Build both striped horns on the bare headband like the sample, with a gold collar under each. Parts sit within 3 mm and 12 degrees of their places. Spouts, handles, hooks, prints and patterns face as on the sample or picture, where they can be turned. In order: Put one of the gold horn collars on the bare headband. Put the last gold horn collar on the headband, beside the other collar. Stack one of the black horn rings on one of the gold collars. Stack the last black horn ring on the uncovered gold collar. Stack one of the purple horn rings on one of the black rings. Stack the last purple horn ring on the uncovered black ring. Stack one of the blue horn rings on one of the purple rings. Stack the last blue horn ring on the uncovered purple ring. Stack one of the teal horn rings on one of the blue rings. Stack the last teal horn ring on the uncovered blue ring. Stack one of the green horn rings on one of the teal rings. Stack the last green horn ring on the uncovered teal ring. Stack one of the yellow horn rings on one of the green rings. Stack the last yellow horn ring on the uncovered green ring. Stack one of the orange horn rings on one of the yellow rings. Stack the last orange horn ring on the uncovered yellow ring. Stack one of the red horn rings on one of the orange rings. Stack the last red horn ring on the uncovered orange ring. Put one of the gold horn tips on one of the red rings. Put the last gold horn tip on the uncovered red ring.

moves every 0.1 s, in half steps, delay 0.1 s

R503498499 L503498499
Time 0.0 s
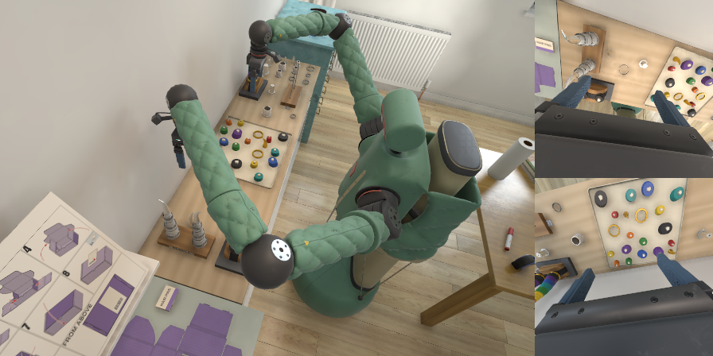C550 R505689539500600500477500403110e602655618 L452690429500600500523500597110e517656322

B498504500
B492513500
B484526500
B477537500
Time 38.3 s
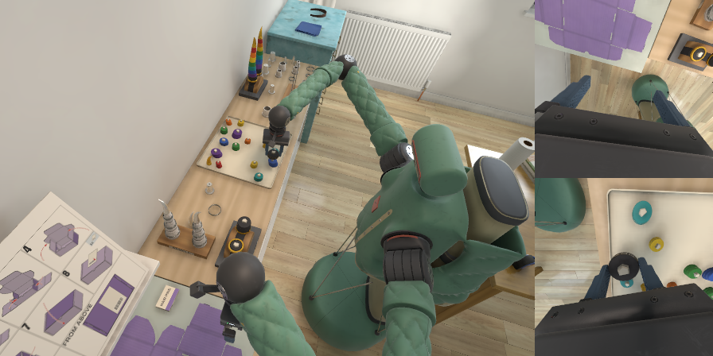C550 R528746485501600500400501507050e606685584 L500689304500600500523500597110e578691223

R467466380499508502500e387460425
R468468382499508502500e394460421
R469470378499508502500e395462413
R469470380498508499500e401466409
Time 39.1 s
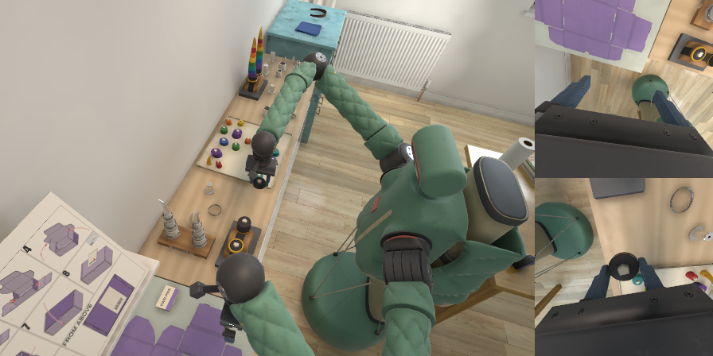C550 R513735436500600500402500518050e569670552 L500689304500600500523500597110e578691223

R468480376499508502500e424482386
R466486375499508502500e428490382
R466490377497508501500e434494383
R467498380497506501500e439502380
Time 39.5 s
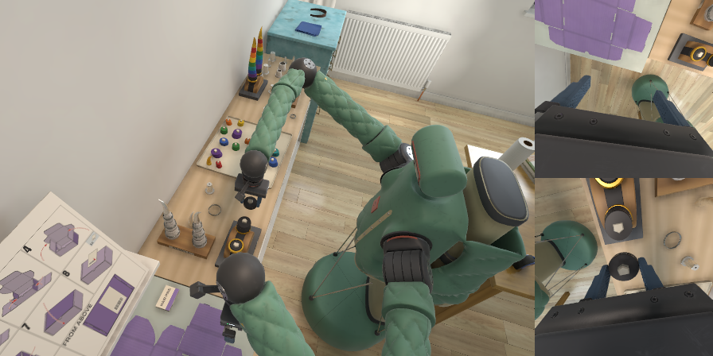C550 R505732409500600501403500524050e553664529 L500689304500600500523500597110e578690223

R469504380500506500500e444508380
R473508392500504500500e452514387
R476512406e460516398
R481516434
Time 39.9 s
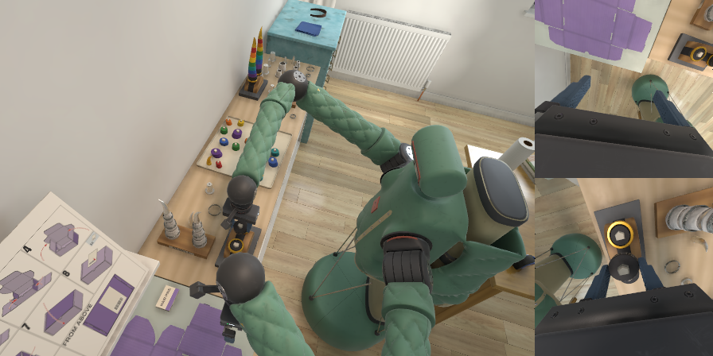C550 R498734384501600501404501527050e542664505 L500689304500600500523500597110e578690223

R488520455
R495520479
R499516496
R503508503
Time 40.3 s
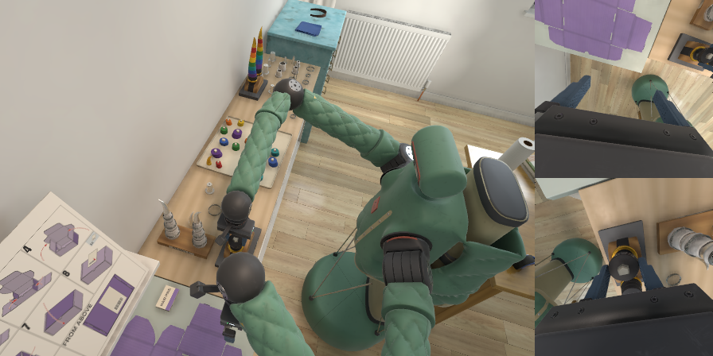C550 R495738376501600500404500527050e538666494 L500689304500600500523500597110e578690224

R504502501499502502500
hold
R502496501500500500500
hold
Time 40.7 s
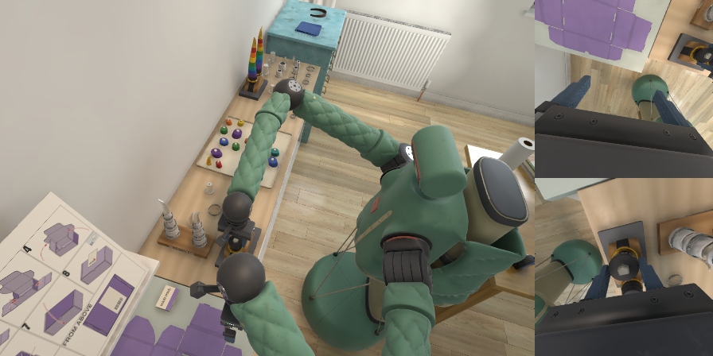C550 R495740376500600500404500528050e537667494 L500689304500600500523500597110e578690223

R501498503
R502504505
R502508505
R502512505
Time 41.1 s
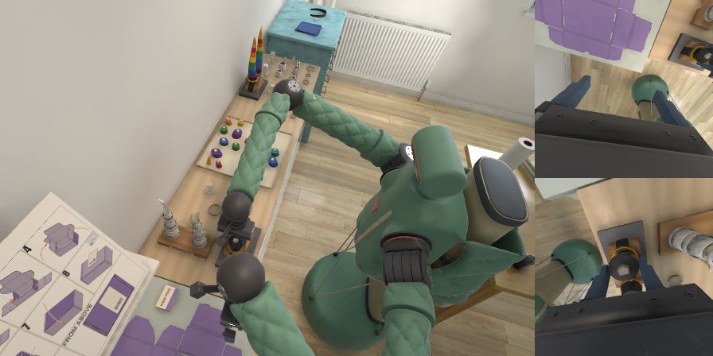C550 R495740376500600500404500528050e537667494 L500689304500600500523500597110e578690223

R501512503500498500500
R502514501
R504514501
R504516501
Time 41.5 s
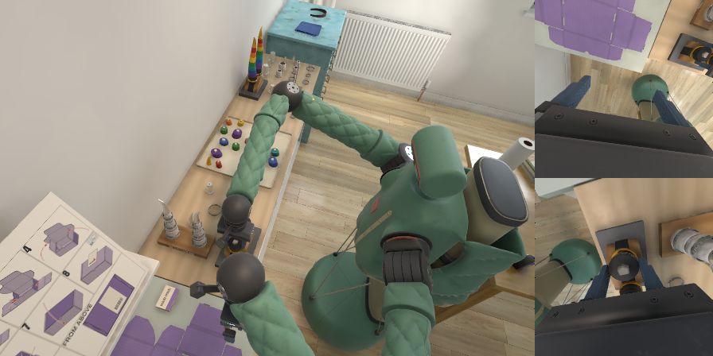C550 R495744376501600500404500527050e537669495 L500689304500600500523500597110e578690223

R501520503
R501520503
hold
R501504503
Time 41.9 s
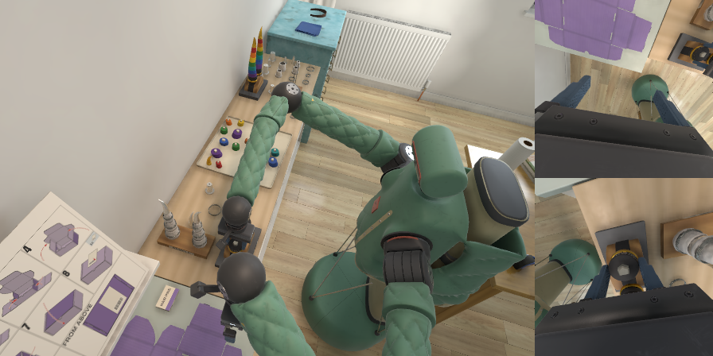C550 R495746376500600500404500527050e536671494 L500689304500600500523500597110e578690223

R501498503
R501496503
hold
hold
R501496503499500502517
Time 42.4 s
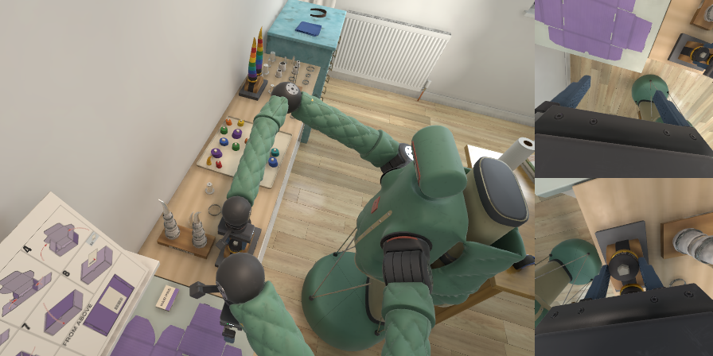C550 R495746376501600500404500527050e536671495 L500689304500600500523500597110e578690223

hold
hold
hold
R503486503
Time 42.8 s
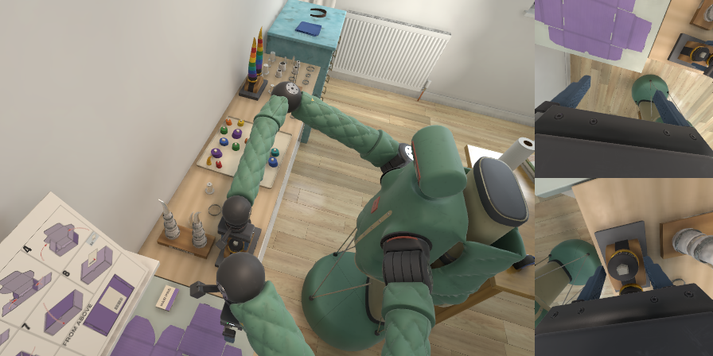C550 R495745376500600500404500527067e536670495 L500689304500600500523500597110e578690223

R501470509
R495458530
R486456563500498500500
R478460596500486500500e520500567
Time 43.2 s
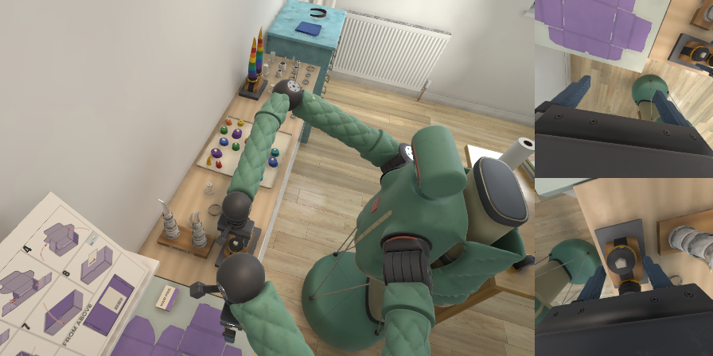C550 R494741379500600500404500527067e538668497 L500689304500600500523500597110e578690223

R472470618500470500500e523510583
R471480628500452500500e523526589
R471492628501440498500e523538589
R470502625501434498500e523546583
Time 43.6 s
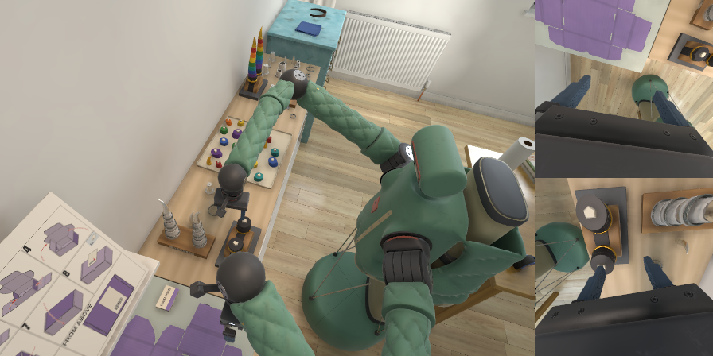C550 R488734405500600499400500501067e546671521 L500689304500600500523500597110e578690223

R470508625502432501500e525548579
R471514628502432501500e528546576
R471518628500430500500e531544573
R469522627500430500500
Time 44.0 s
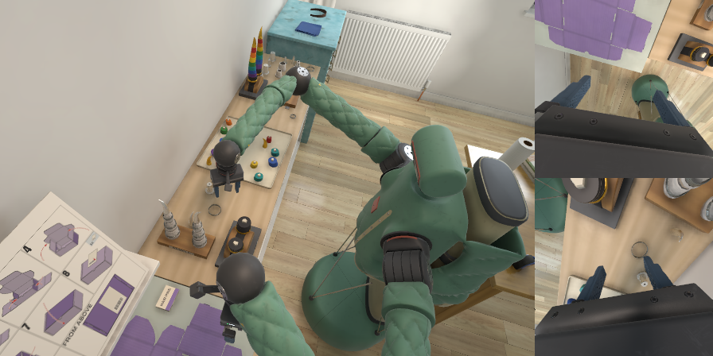C550 R483737428500600500409500459067e552677535 L500689304500600500523500597110e578690223

R469524627500430500500
R470524625500432500500
R470526623500432500500e532540552
R471528621502432501500e531536545
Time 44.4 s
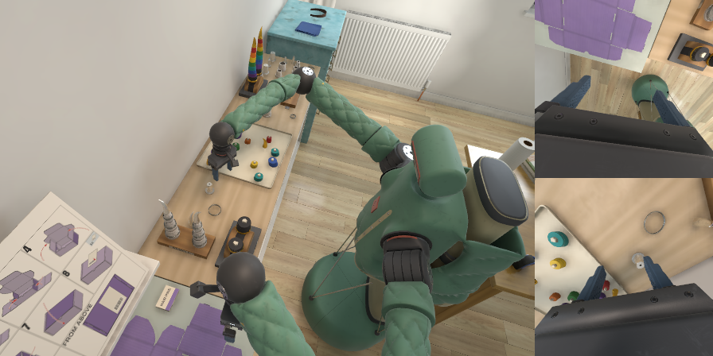C550 R476742456500600499441500419067e561687551 L500689304500600500523500597110e578690223

R472528624501432503500e531536543
R472530626500432500500
R470530623500434500500
R471530615502444501500
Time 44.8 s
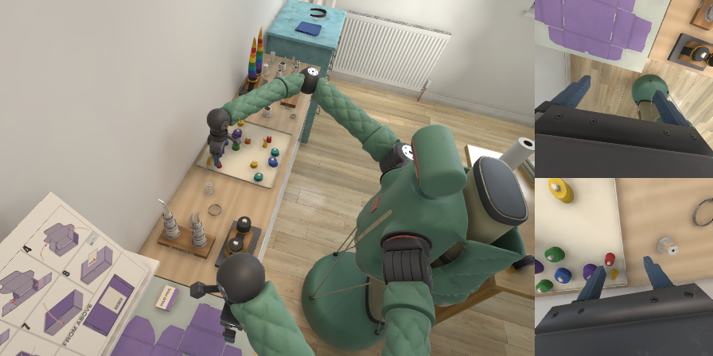C550 R470749482500600500487500401067e569694562 L500689304500600500523500597110e579691223

R477530604502458501500
R483530583500476500500e510520512
R486528561499488502500
R492524535
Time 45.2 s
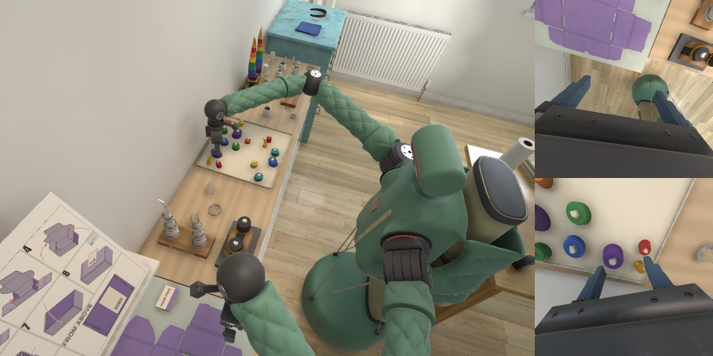C550 R465756504501600500518500402067e575700567 L500689304500600500523500597110e579691223

R499522515
R503516503
hold
R502498501
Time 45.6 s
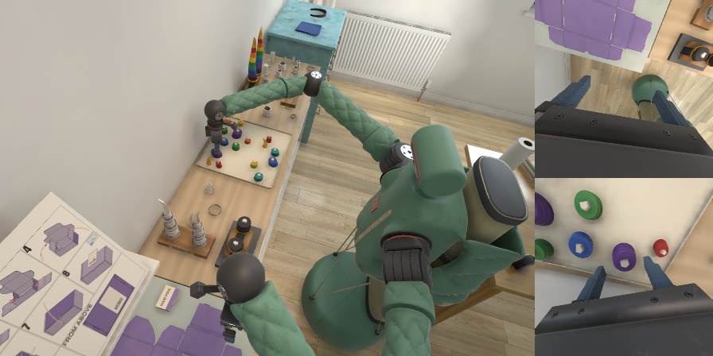C550 R464761509500600500520500402067e576702569 L500689304500600500523500597110e579691223

hold
hold
R502510501
R502526501500498500500
R502536501
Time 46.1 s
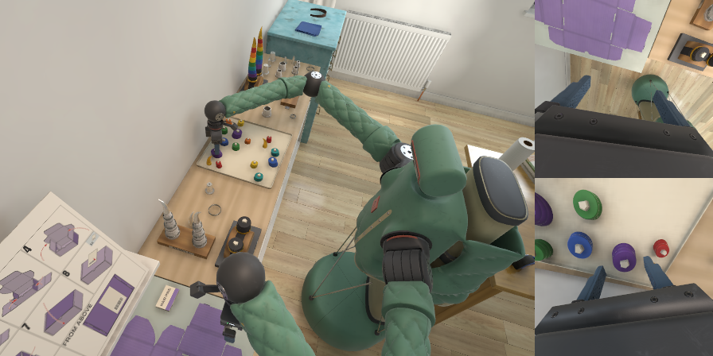C550 R464762508500600500520500402067e576702569 L500689304500600500523500597110e579691223

R502538501
R502530501
R504518501500500500460
R504506501500500500460
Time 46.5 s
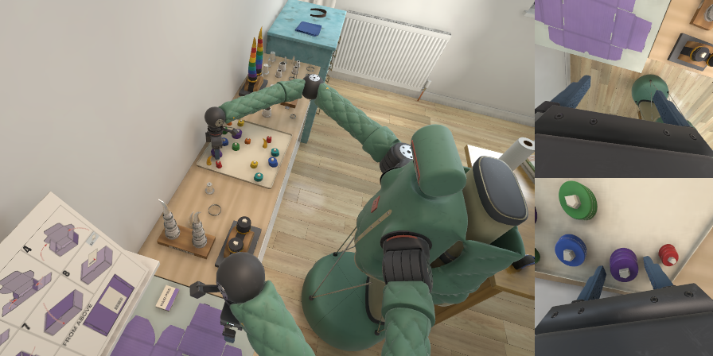C550 R464770508500600500521500402067e575706569 L500689304500600500523500597110e579691223

R502500501500500500460
R502498501500500500460
R502498501500500500490
R502498501500500500490
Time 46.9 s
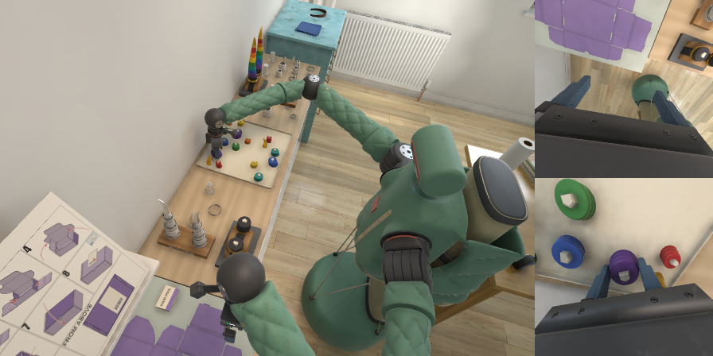C550 R464771508500600500521500402047e575707569 L500689304500600500523500597110e579691223

R502494501500500500490
R502478501
R503456499
R511428483e490468488
R519410460
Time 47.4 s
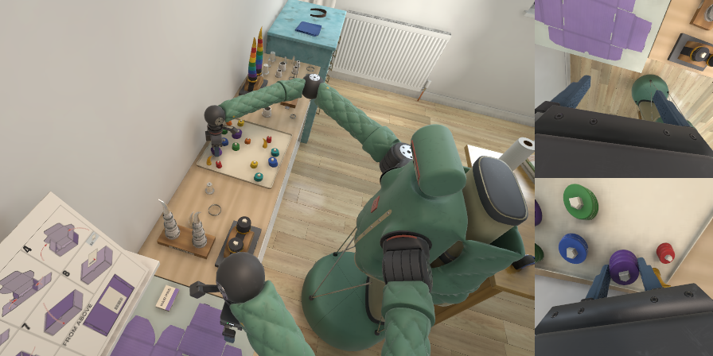C550 R464765508501600500521500402047e575705569 L500689304500600500523500597110e579691223

R528416429500510500500
R537432403500526500500
R543450388500550500500
R547462383500570500500e465472462
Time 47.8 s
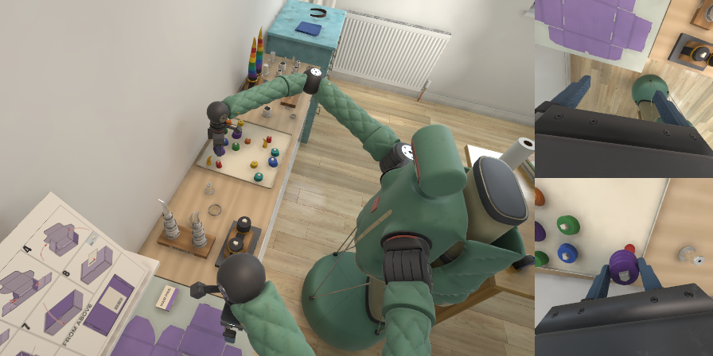C550 R470749491500600501508501400047e573696566 L500689304500600500523500597110e579691223

R547470381498580499500e462468457
R548470379498584499500e460466452
R549470377498584499500e458468446
R547470377500584500500e454466439
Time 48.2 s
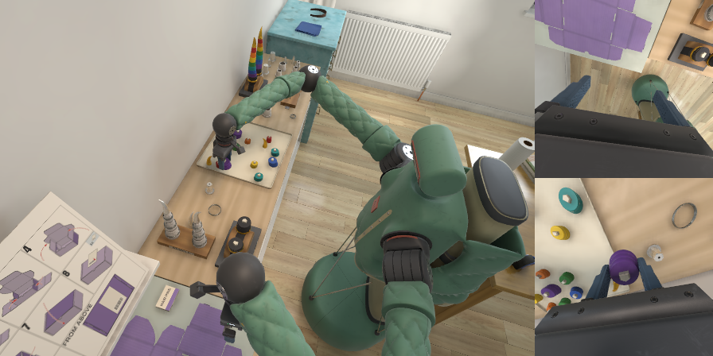C550 R479743465500600500451501413047e567689558 L500689304500600500523500597110e579691223

R545472380500586500500e455464435
R547472383499584502500e457462431
R548470379497584501500e458460427
R547470383498584499500e458458421
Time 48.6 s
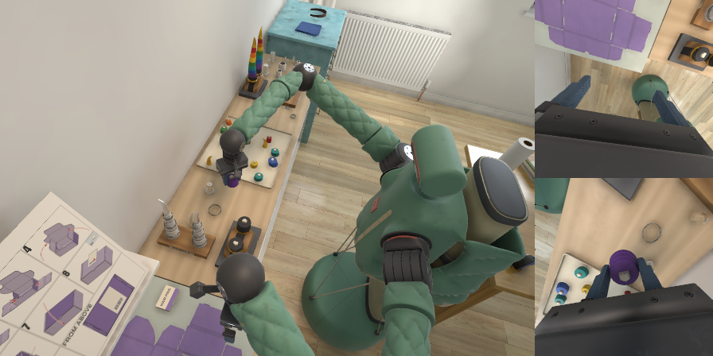C550 R488738438500600501409500458047e559679546 L500689304500600500523500597110e578691223

R547472383498584499500e460456416
R547474381500580500500e462456410
R542480394500560500500e467464414
R536486411500540500500e471476426
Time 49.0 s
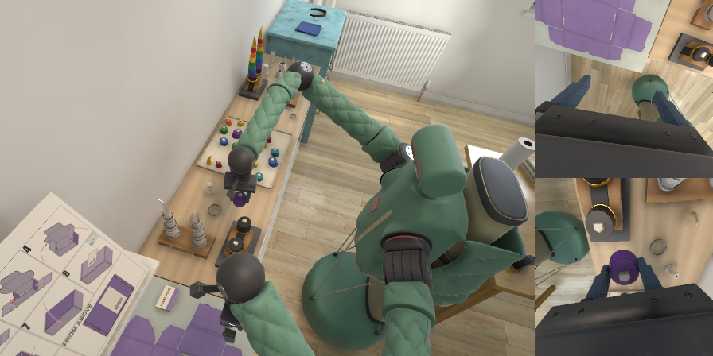C550 R497732413500600501401500515047e551668529 L500689304500600500523500597110e578690223

R528496436497520501500e476490442
R521506454497508501500e479504458
R510516478e482514474
R504516495
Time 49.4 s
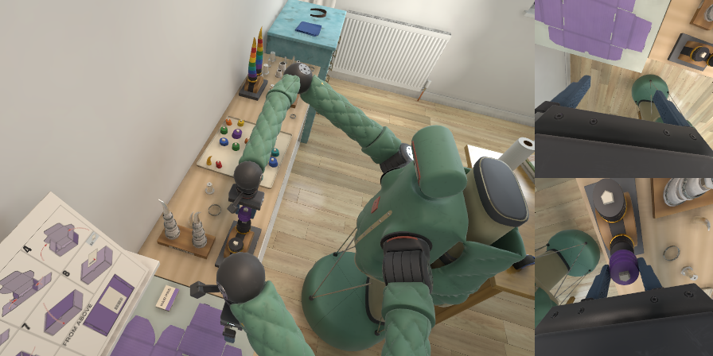C550 R502733399500600500404500528047e547664518 L500689304500600500523500597110e578690223

R501508503
R501502503500500500500
hold
hold
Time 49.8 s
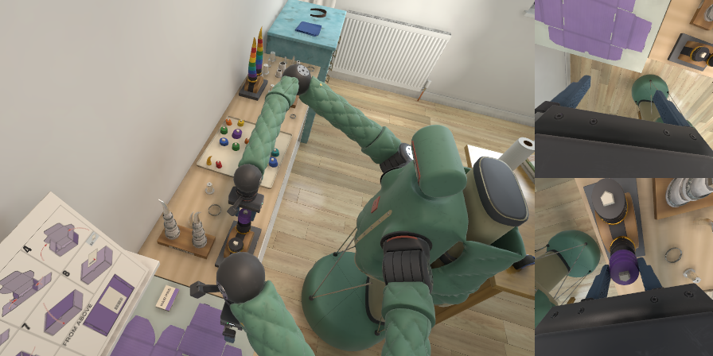C550 R502735399500600500404500528047e546665517 L500689304500600500523500597110e578690223

hold
hold
R503496503
R505496504
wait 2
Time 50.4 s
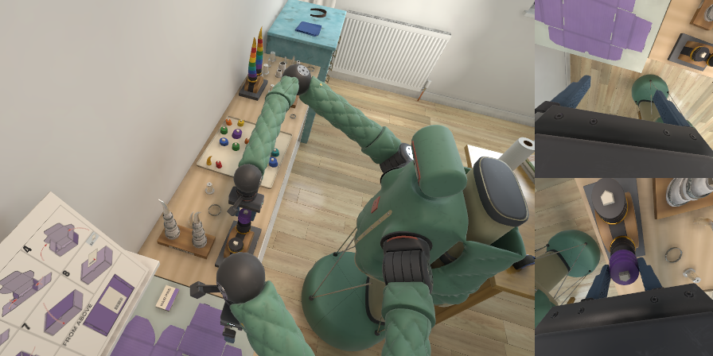C550 R502735399500600500404500528047e547665517 L500689304500600500523500597110e578690223

hold
R502502501
R502508501
R502512501
R502512501
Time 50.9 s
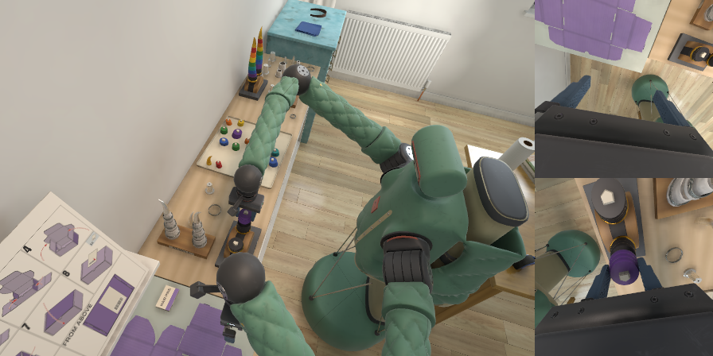C550 R502736399500600500404500528047e546666517 L500689304500600500523500597110e578690223

R502514501
R504516501
R504518501
R504518501
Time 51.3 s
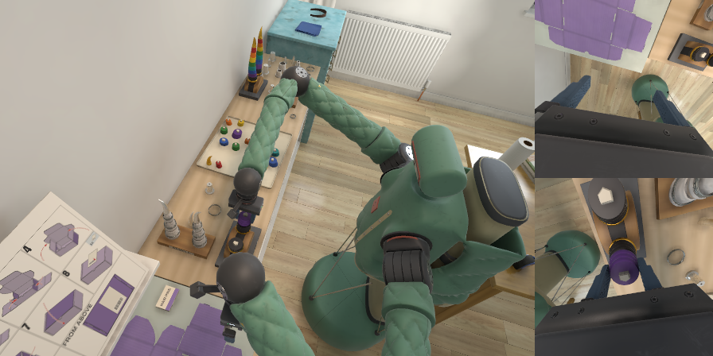C550 R502740399500600500404500528047e545667517 L500689304500600500523500597110e578690223

R501518503
hold
R502504501
R502498501
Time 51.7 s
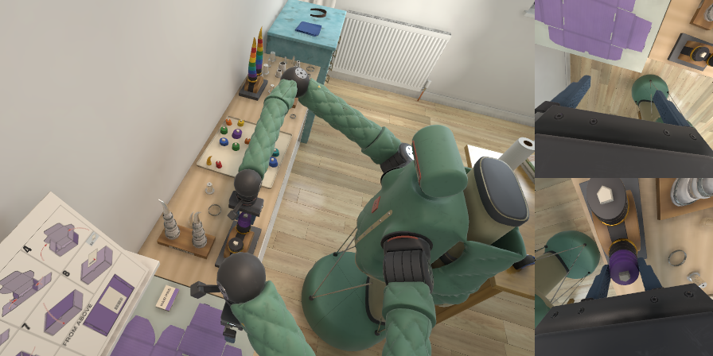C550 R502741399500600500404500528047e545668517 L500689304500600500523500597110e578690223

R502496501
hold
hold
R502496501500500500516
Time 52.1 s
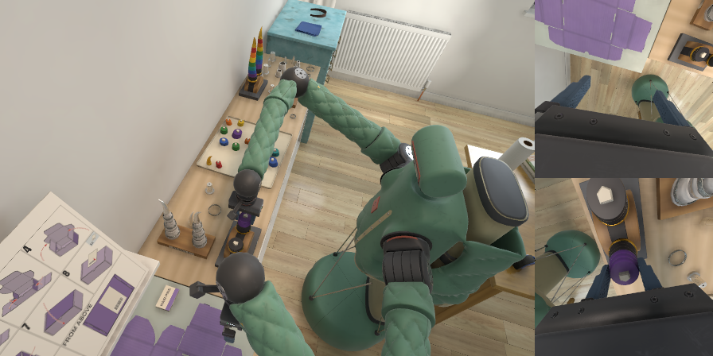C550 R502741399500600500404500528047e545668517 L500689304500600500523500597110e578690223

hold
hold
hold
R503488503
R503470503
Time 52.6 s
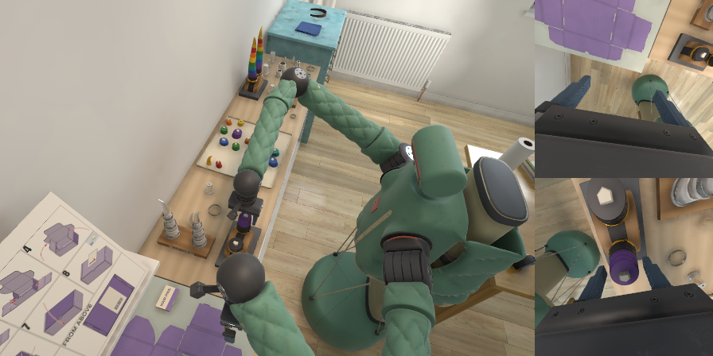C550 R502741399501600500404500528063e545668517 L500689304500600500523500597110e578690223

R500456519
R497454544e520486528
R493464578499508502504
R489484607500524500500
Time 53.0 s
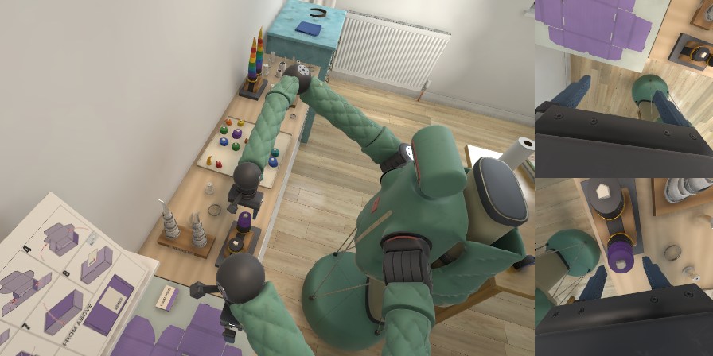C550 R501734403500600500404500528063e548665520 L500689304500600500523500597110e578690223

R487502623500546500500
R487512619500570500500e546502572
R488516610500586500500e546494561
R489516600500590500500e543494552
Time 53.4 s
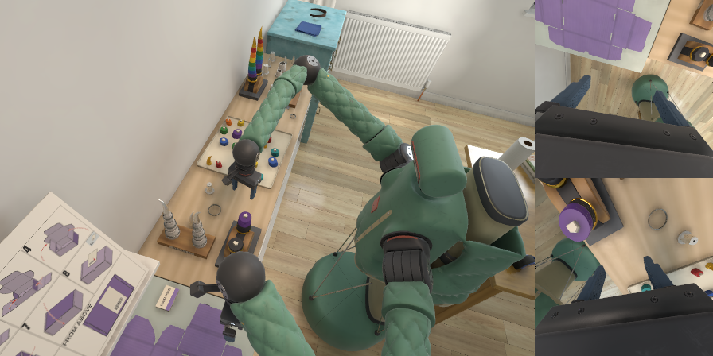C550 R499734427500600499418500557067e559665538 L500689304500600500523500597110e578690223

R489516602502594501500
R490516605502592501500
R489516607500594500500
R490516603500592500500e541500540
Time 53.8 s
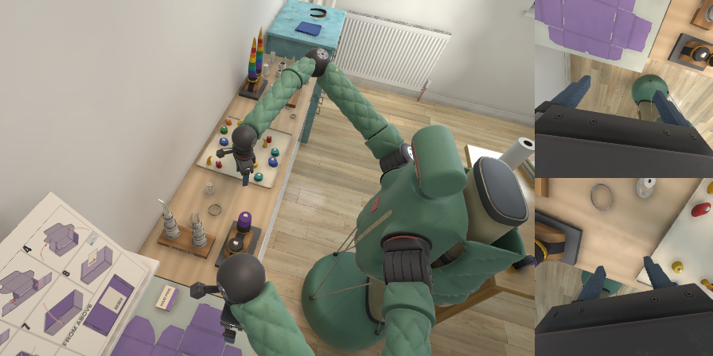C550 R496738449500600500473500596067e571663550 L500689304500600500523500597110e578691223

R489516602500594500500e540496536
R489516600500594500500e538500535
R489514602500592500500e535504532
R490516605502594501500e533506531
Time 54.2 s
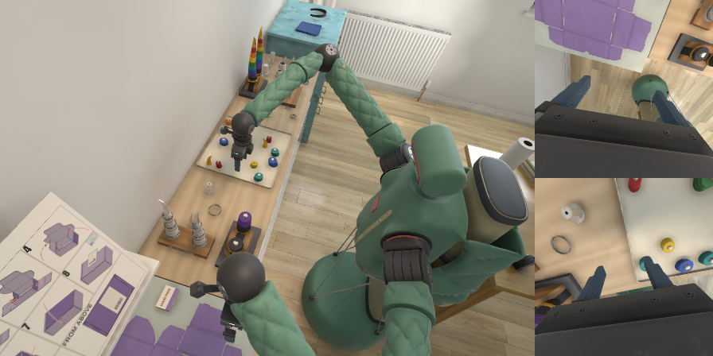C550 R494742470500600499540501592067e582663560 L500689304500600500523500597110e579691223

R490516605502594501500e532506529
R490516605500594500500e530504524
R488516604500594500500
R489516602500594500500
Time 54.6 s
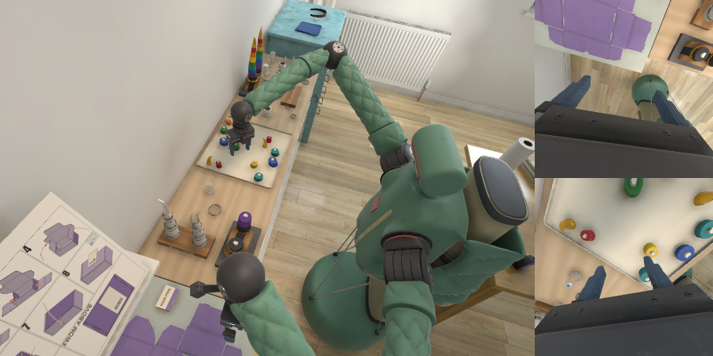C550 R492746493500600500589500545067e591663567 L500689304500600500523500597110e579691223

R490516603500594500500e521538531
R490518605502594501500e519542530
R489520607503592499500e516526521
R489518607500592500500e514514514
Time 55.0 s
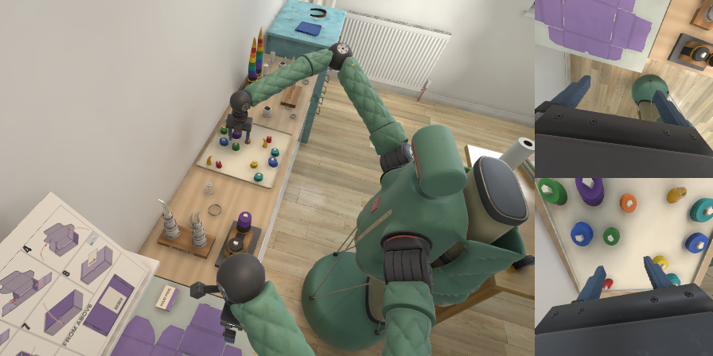C550 R490750514500600500598500478067e599668574 L500689304500600500523500597110e579691223

R490518603500578500500e512514513
R490522598500556500500e507518511
R492522580502532501500e500526511
R495526560502516501500e496546516
